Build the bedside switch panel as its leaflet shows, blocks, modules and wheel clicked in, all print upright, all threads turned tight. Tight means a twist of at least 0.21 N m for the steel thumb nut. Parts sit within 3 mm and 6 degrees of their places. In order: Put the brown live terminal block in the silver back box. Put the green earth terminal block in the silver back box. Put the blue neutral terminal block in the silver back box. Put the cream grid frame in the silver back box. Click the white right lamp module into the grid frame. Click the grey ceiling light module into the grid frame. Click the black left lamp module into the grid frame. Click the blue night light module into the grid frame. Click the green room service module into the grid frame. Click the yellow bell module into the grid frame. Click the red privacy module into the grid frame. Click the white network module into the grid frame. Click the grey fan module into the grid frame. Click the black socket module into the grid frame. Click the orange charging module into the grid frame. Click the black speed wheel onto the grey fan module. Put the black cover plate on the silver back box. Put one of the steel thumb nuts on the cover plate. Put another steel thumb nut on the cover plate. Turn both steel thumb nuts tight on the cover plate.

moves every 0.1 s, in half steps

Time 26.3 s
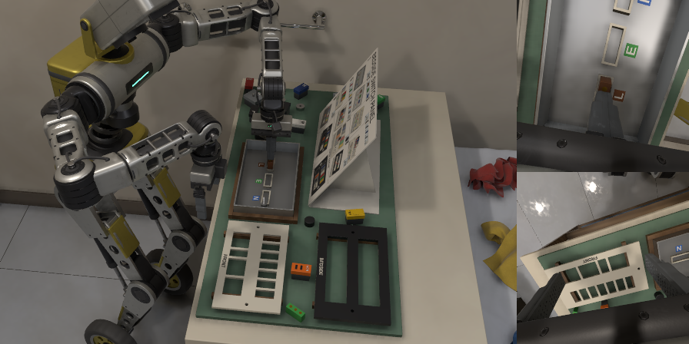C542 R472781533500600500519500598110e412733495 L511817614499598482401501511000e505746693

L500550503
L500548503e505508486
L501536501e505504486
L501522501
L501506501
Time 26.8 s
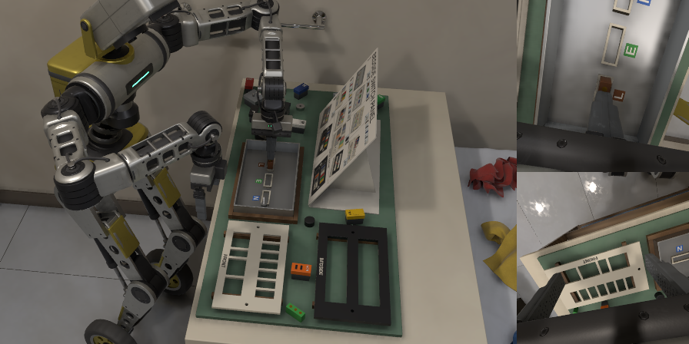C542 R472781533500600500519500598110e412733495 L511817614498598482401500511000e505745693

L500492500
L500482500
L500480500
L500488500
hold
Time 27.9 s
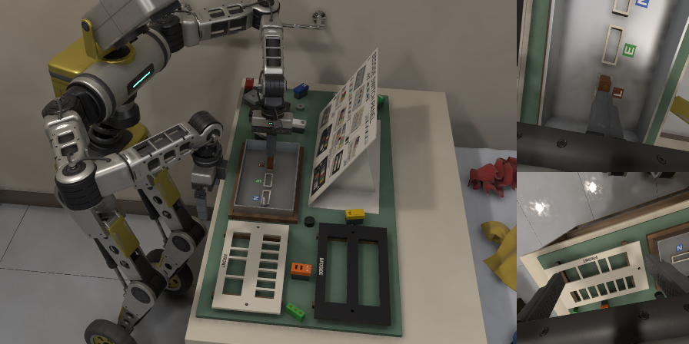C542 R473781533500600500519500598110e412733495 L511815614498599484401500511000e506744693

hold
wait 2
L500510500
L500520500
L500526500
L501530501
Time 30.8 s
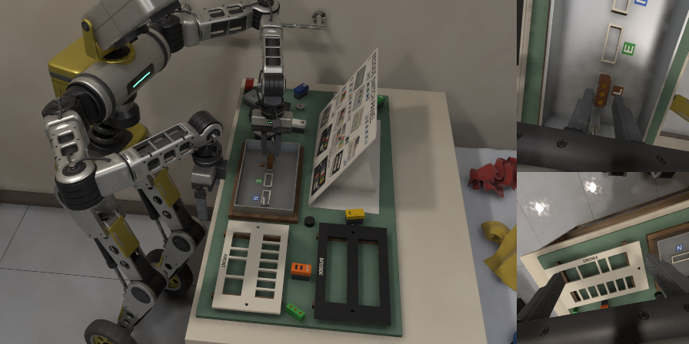C542 R473781533500600500519500598110e412733495 L511814614499599484401500511027e505745693

L500522497499498501500
L500530497
L501526499
L500516500
L500506500
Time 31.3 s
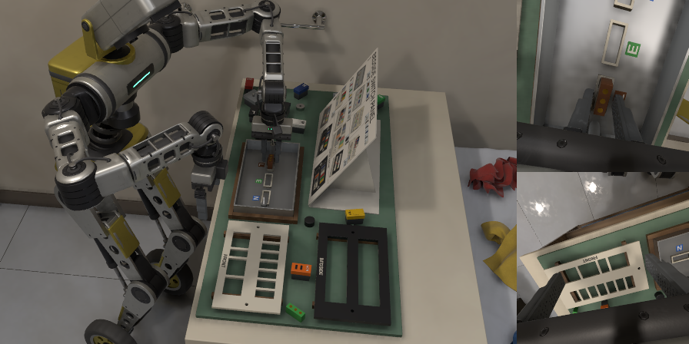C542 R473781533500600500519500598110e412733495 L511820614498599484401500511027e506747692

hold
L500500500500500500473
hold
hold
hold
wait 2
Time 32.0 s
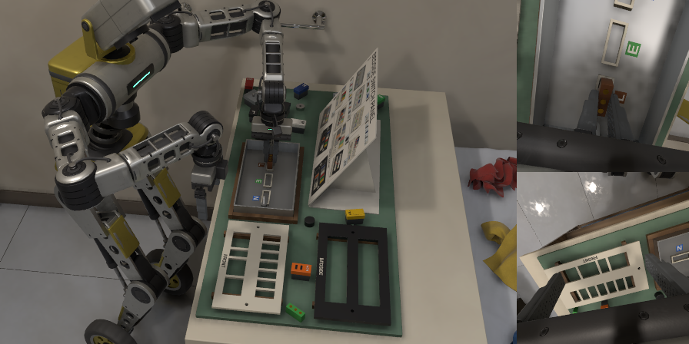C542 R473781533500600500519500598110e412733495 L511820614498599484401500511014e506747692

L500492500
L500484500
L501480499508500500500
L503482500518500498500
L501488499523500497500e515480456
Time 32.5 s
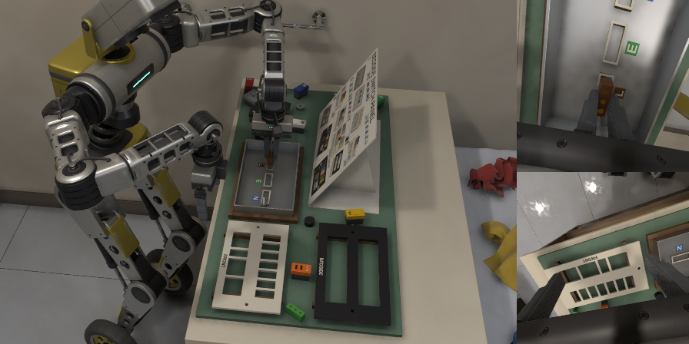C542 R473781533500600500519500598110e412733495 L511816614499600492401500511014e507745689

L500494500520500497500
L500498500513500498500
hold
hold
hold
hold
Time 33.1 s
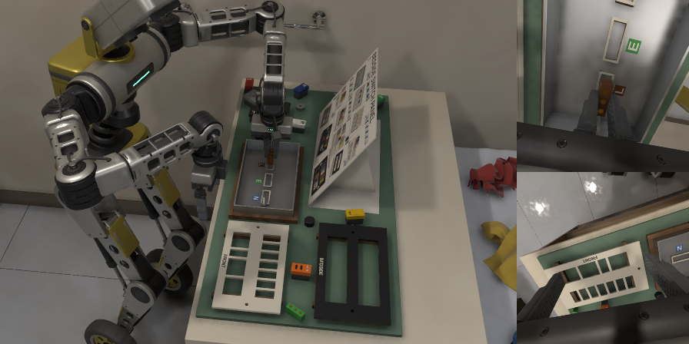C542 R473781533500600500519500598110e412732495 L511816614500600500401500511014e509743684

L500504500
L499508501499498499500
L499512501
L501514501500500500500
L500514500
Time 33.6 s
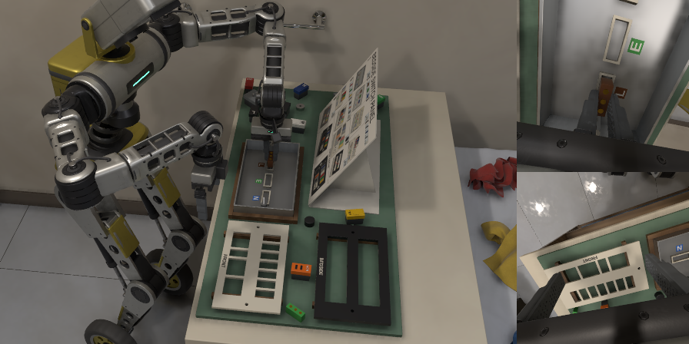C542 R473781533500600500519500598110e412732495 L511818614500600500400500510014e509744684

L500512500
L500510500
L500508500
L500506500
hold
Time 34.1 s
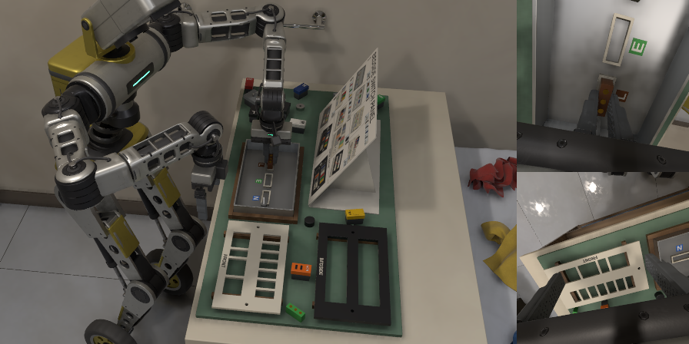C542 R473781533500600500519500598110e412732495 L511821614500600500400500510014e509745683

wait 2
L500508500
L500518500
L500528500
L500534500
L500536500
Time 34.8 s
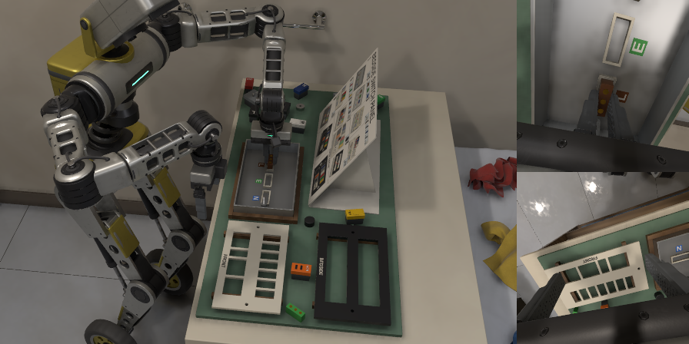C542 R472781533500600500519500598110e412732495 L511821614500600500400500510014e509746683

L500534500
L500524500
L500512500
L500502500
L500496500
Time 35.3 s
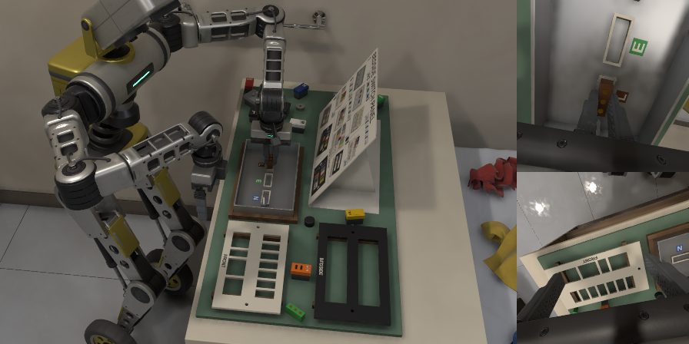C542 R473781533500600500519500598110e412733495 L511821614500600500400500510014e509746683

L500494500
hold
L500494500
hold
L500496497
L500498497
L500500497497500500510
hold
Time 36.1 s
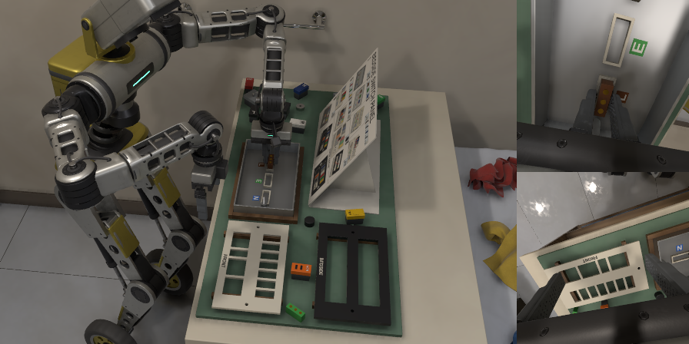C542 R473781533500600500519500598110e412732495 L511821614501600500401501510024e509746683

L500500500499500501500
hold
hold
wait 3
L499500501
hold
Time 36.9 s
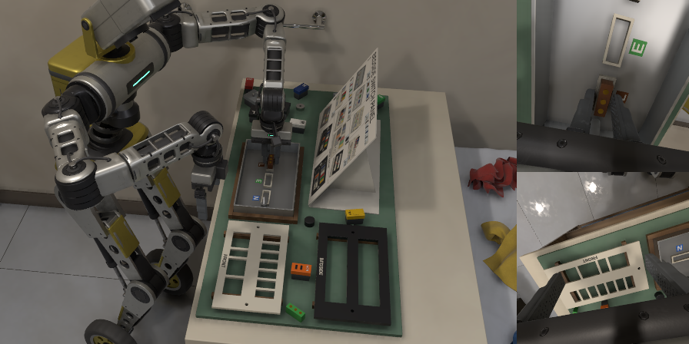C542 R473781533500600500519500598110e412732495 L511821614500600500401500510024e509746684

hold
hold
R517508483499502499460 L501478501
R538516461496506496460 L501452504
R556526443494512492460 L504430518e490462527
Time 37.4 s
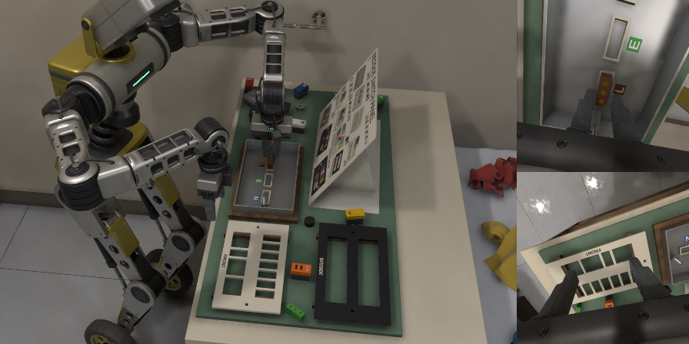C542 R479784528502600498522501597070e413733495 L511814615500600499401500510024e508744685

R570530431490516487460e517510505 L510418538
R577532424488522483469 L521430565
R581532420487524479500 L526450587
R582534418487526476500 L529472599
R584534417486528475500 L531488603
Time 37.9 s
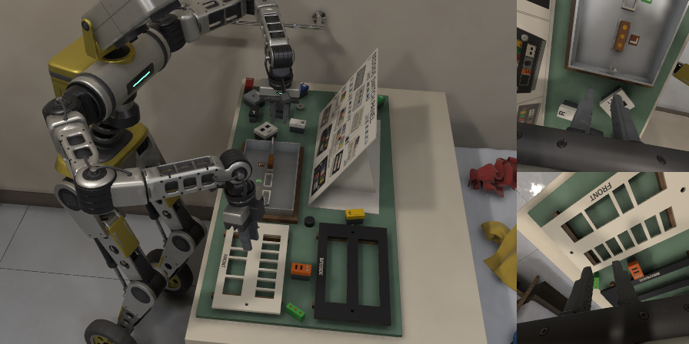C542 R500793506518597486544505590027e420738497 L518799637500600499401500510024e499738704

R581534417487528473500 L531496603503500500500
R581534420488526475500e536522518 L529500599
R580536421490522476500e541522524 L525500580
R574540427493518479500e546524528 L519502561
R557540441496514484500e541528529 L510500532
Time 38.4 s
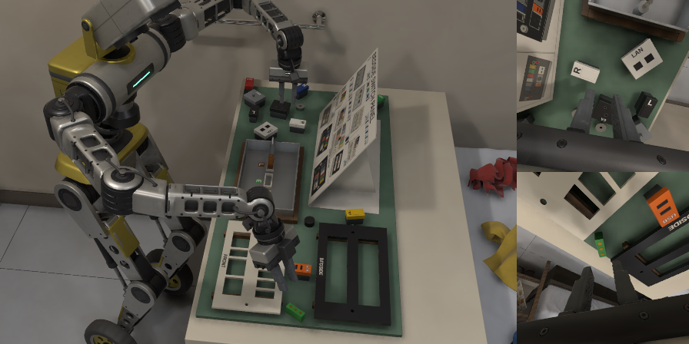C542 R521803485532591472563501578027e431745503 L524799659500600500400500510024e486742719

R538536461497508489500
R520530483
R508520494 L500502500
R503508500
hold
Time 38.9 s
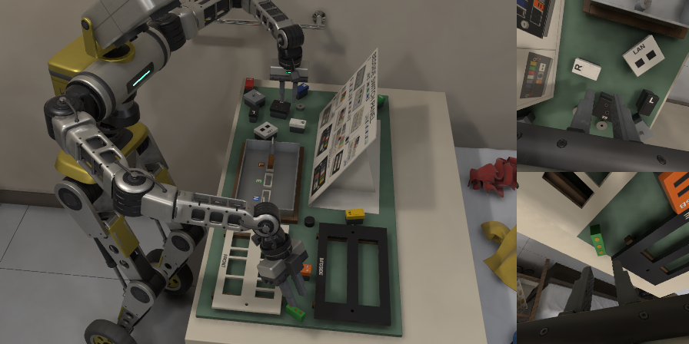C542 R525809482535589471564500577027e435749507 L524799659500600500401500510024e486741720

hold
hold
R497520500500502500500
R497540500
R499546501
R499538501
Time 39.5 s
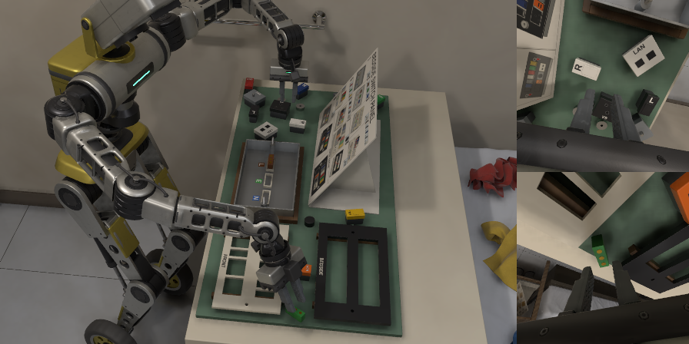C542 R525816482535589471565500576027e435753507 L524799659500600500400500510024e486741720

R500530500
R500522500
R501512501
R500504500
hold
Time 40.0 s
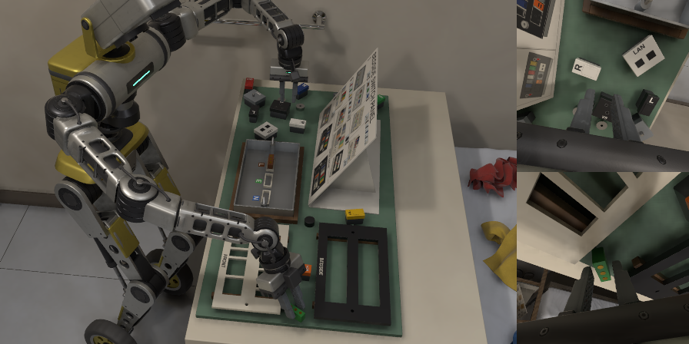C542 R525821482535589471565500576027e436756508 L524799659500600500401500510024e486741720

R500500500500500500473
R500500500
hold
hold
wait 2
R500472500
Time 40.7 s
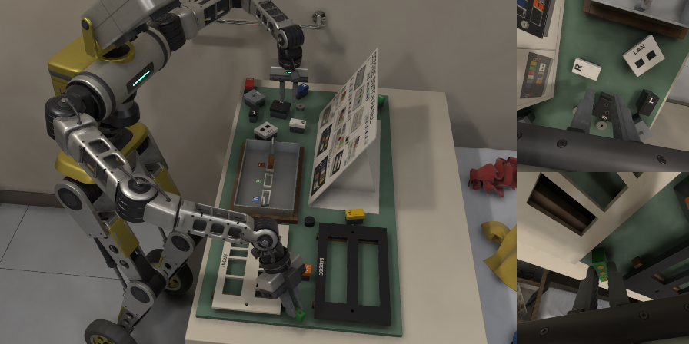C542 R525821482535589471565500576013e436756508 L524799659500600500401500510024e486741720

R499442504500498503500
R498420528500488508500
R494418558502474513500e487448487
R490434588502460516500
R486460612502448518500
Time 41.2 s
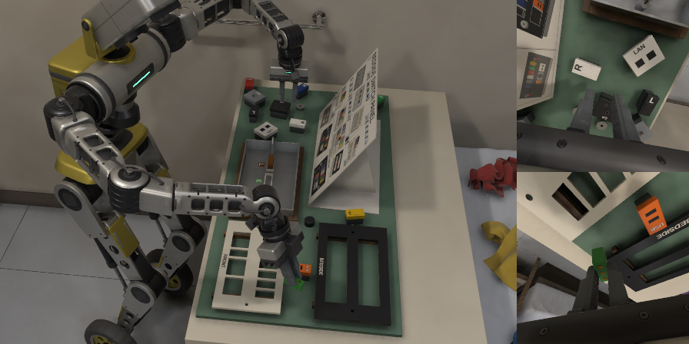C542 R523802494532592477549504587013e434745505 L524799659500600500401500510024e486742720

R486482623503440520500
R485496625504434521500
R484502622507430518500e516496513
R486502618509430514500e514496514
R486502612509430508500
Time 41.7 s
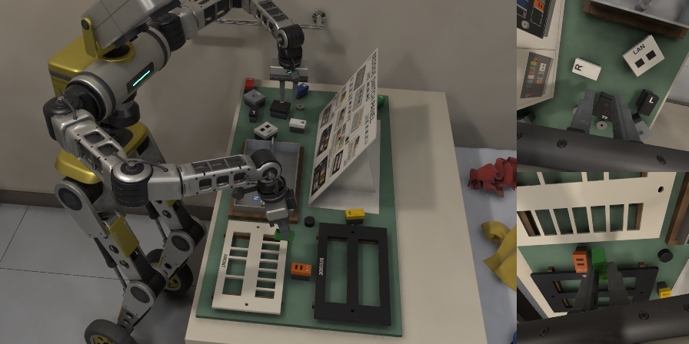C542 R519800524525597497495505600013e436743508 L524799659500600500400500510024e486741720

R487502610510428507500
R487498610510428504500
R486498612511430500500
R484500613514430497500
R486500615517430494500e526518528
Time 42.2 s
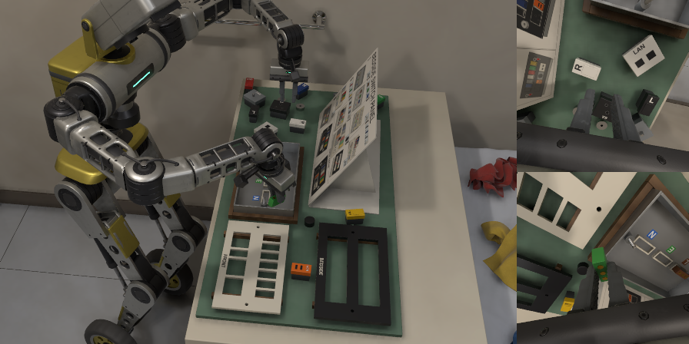C542 R515800555515597520433495574013e442747513 L524799659500600500401500510024e486742720

R486502620515434490500e526516531
R485508625515438487500e530522538
R484520622515446487500e527534541
R487532610514456489500e527534544
R491546578510468490500
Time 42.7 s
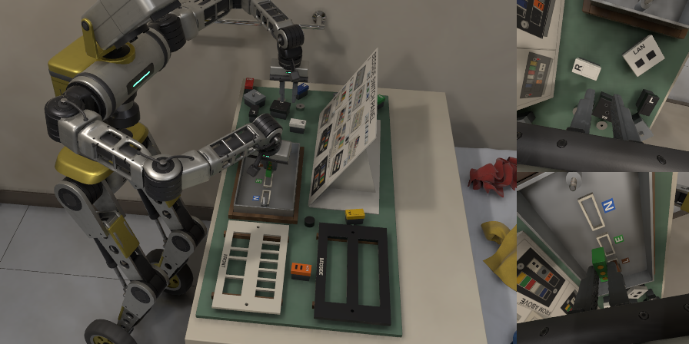C542 R510804591506591542402497519013e450754524 L524799659500600500400500510024e486742720

R495552542507482493500
R499540516504492496500
R500524503
hold
hold
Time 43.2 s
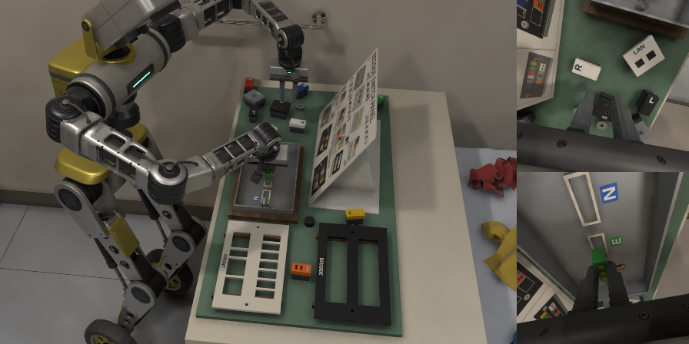C542 R509813597505589545401501510013e450760527 L524799659500600500401500510024e486742720

hold
R500510497500502503500
R501518499
R500520500
R500518500
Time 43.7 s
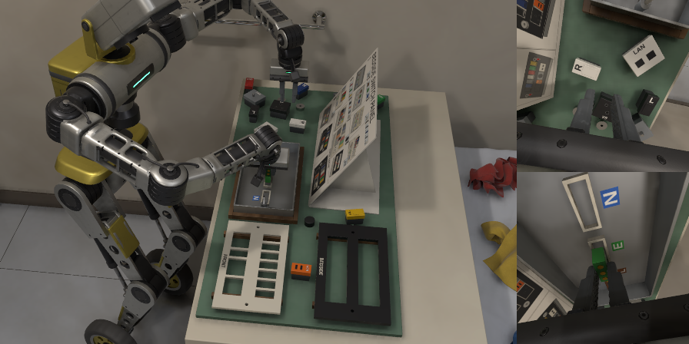C542 R509816597504589545401499511013e450762528 L524799659500600500400500510024e486742720

R500514500
R500512500
R500510500
R500508500
hold
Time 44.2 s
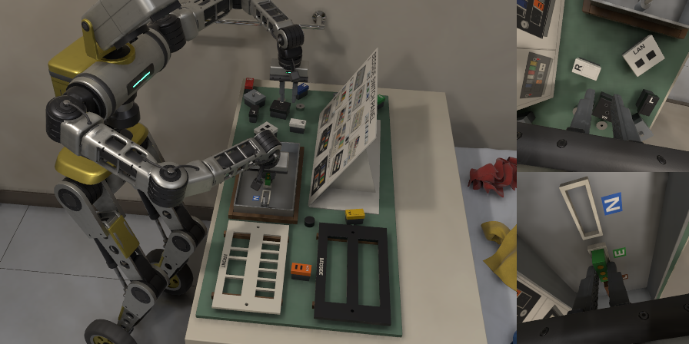C542 R509819597505589545401499511013e450764528 L524799659500600500400500510024e486742720

R500502500
hold
hold
R500510500
R500518500
R499528499
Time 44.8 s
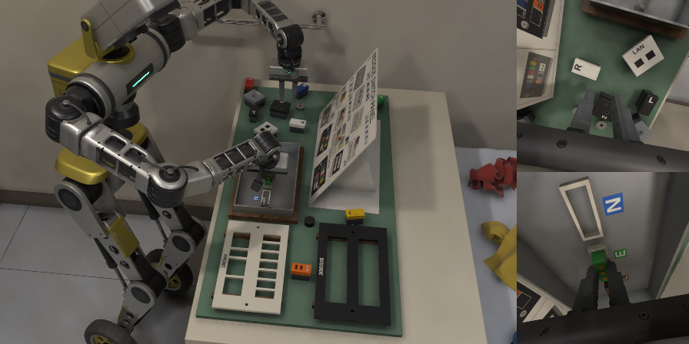C542 R509820597505589546401500511013e450764528 L524799659500600500401500510024e486742720

R499536499
R499536499
hold
R499524499
R499512499
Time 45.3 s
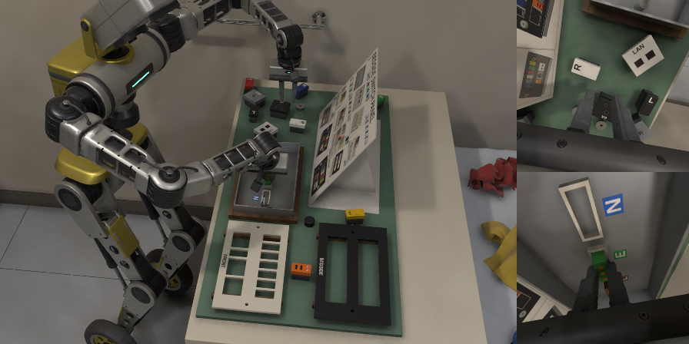C542 R509820597505589546401500511013e450765528 L524799659500600500400500510024e486742720

R500504500
R500496500
hold
R500494500497500503500
hold
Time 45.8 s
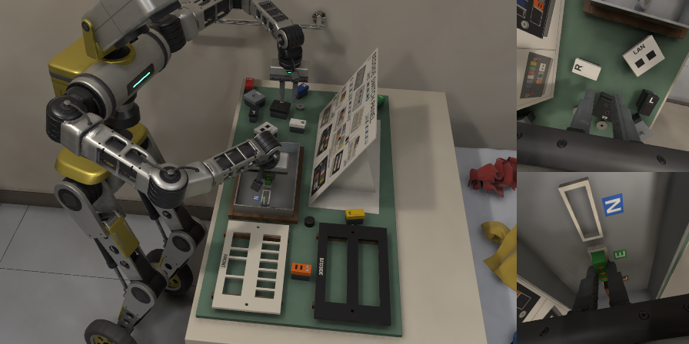C542 R509820597505589545401500511013e450764528 L524799659500600500400500510024e486742720

hold
R499500499
R499502499500500500510
Re503490500
hold
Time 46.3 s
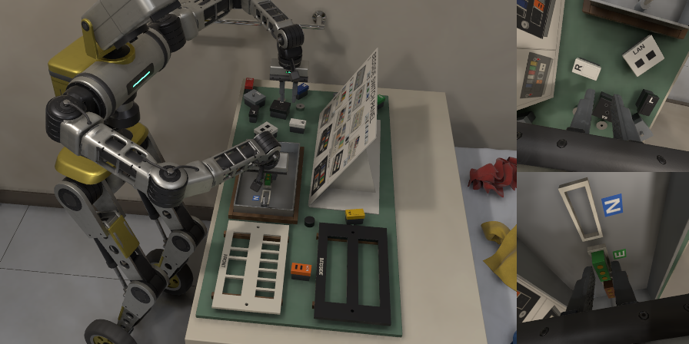C542 R509820597505589546401500511023e450764528 L524799659500600500400500510024e486742720

hold
hold
R500502500
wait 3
R500474500 L514492520497490500531
R497448497497500500500 L529482542496476501500
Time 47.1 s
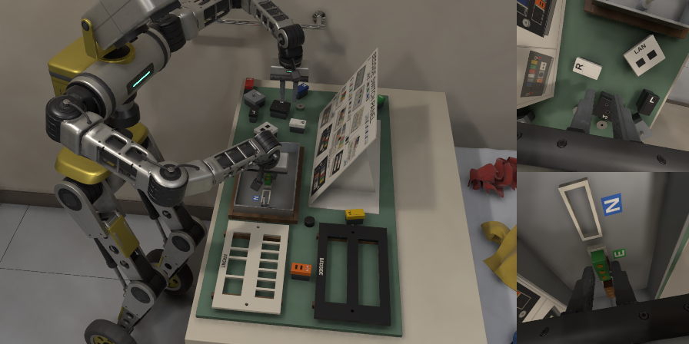C542 R509818597505589545401499511023e450762528 L525798661500600500400500507033e485742721

R483426483493500501500 L540476559493456501500
R466418466490500502500 L549472567493440501500
R444432446486500503500 L549470567492432503500
R426454430483500503500e457456438 L545472560490430504500
R417476422480500503500e447460434 L540476556490430507500
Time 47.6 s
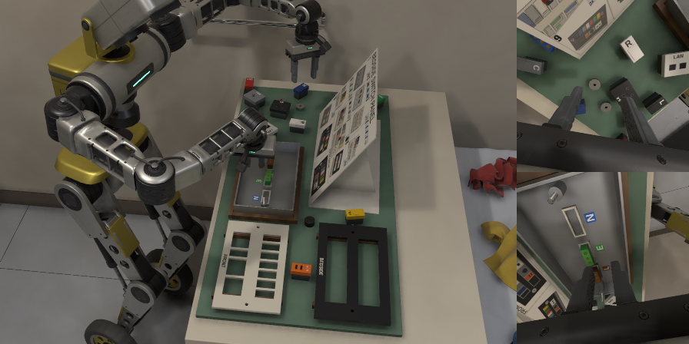C542 R498800586504594535401500511023e444750516 L537791678499600491412495453055e479742725

R411492419477500503500 L537478550492430509500e499502501
R411500419476500505500 L537480548492430509500
R413500418475500503500 L537478545492432509500
R411504416476500505500 L536482543492432511500
R413502418479500504500 L539480538492432514500
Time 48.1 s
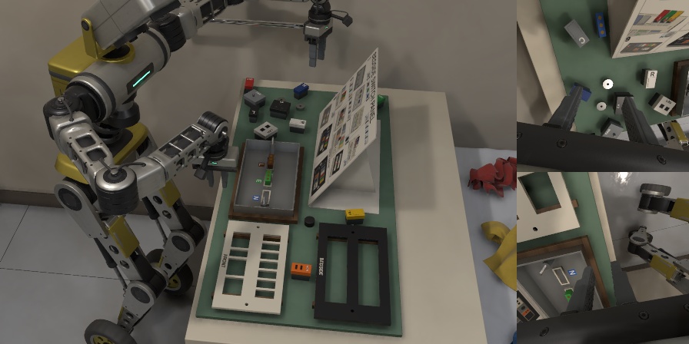C542 R474798563502599513401501512023e426743500 L548785692499598481461482410055e480742724

R413502418482500504500 L540480533490432516500
R416502423483500503500 L544480529492432517500
R430502437489498503500 L548480516493432518500e535480464
R449502453492498503500 L551480499493432518500e543478456
R473502473 L546486475493432518500e539484457
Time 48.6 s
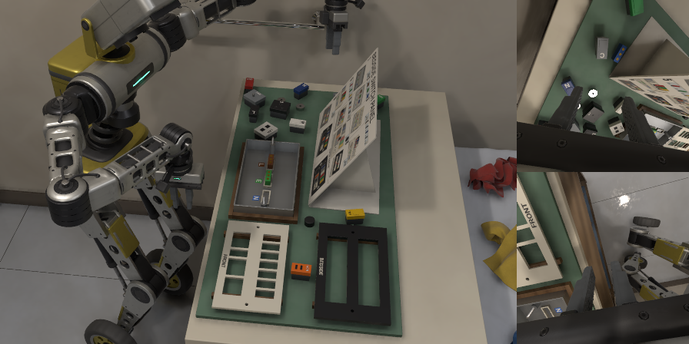C542 R454798544501600500401501511023e404742491 L560779697498596471528473408055e490738715

R491502492 L536498454493432521500e532490461
L528514446492434523500
L522528446490434524500
L521546453492434526500
L517564463492434528500
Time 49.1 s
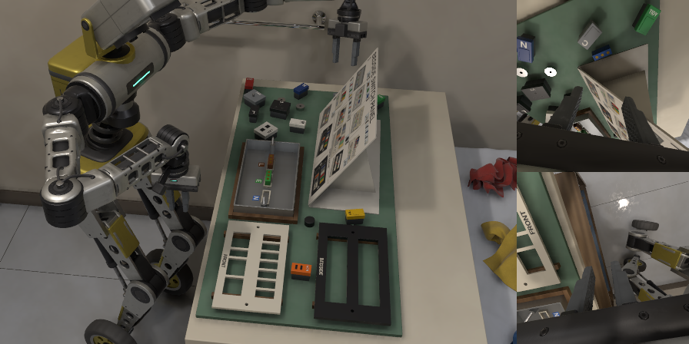C542 R453799543500600500401500511023e403742491 L568785684497593462582481447055e497738707

L511580472492436528500
L507588482492440526500
L504582490493454521500
L501566496497470514500
L500542497499486507500
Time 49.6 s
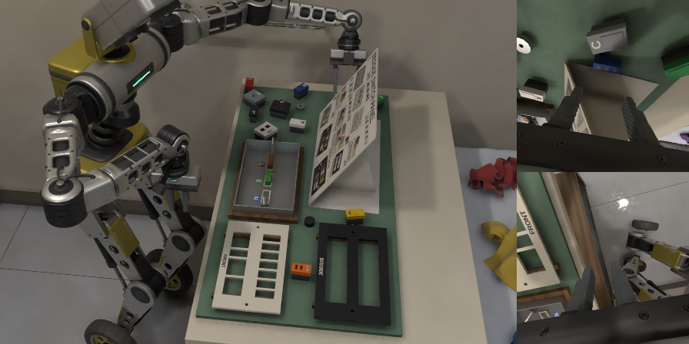C542 R453799543500600500401500511023e403742491 L570806679497589455600499493055e500747704

L500522500
hold
L500502500
hold
hold
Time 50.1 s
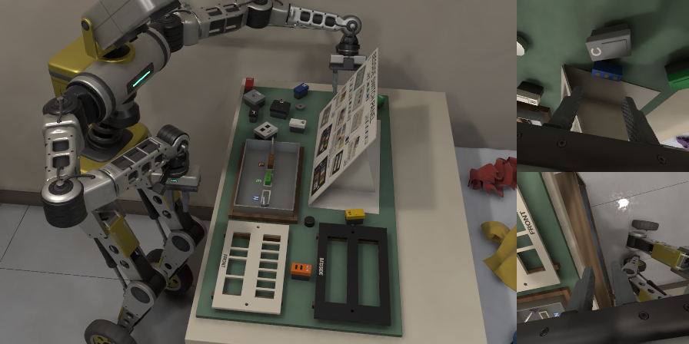C542 R453799543500600500401500511023e403742491 L570809679497589455600500494055e500748703

L500520500
L501540499
L501544499
L500538500
L500530500
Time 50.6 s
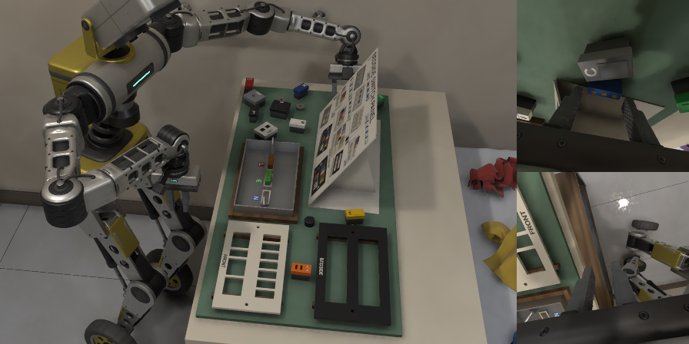C542 R453799543500600500401500511023e403742491 L570818679497589455600500494055e501752700

L501522501
L500512500
hold
L500500500
hold
L500500500500500500460
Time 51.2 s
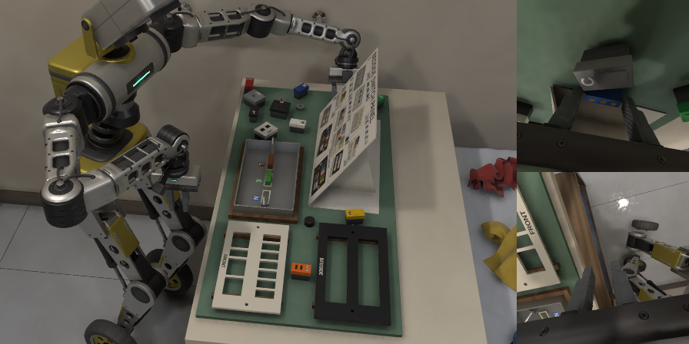C542 R453799543500600500401500511023e403742491 L570821679497589455600500494055e502754699

L500500500500500500460
L500500500500500500490
L500500500500500500490
L500500500500500500490
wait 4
L500472500
L500438500
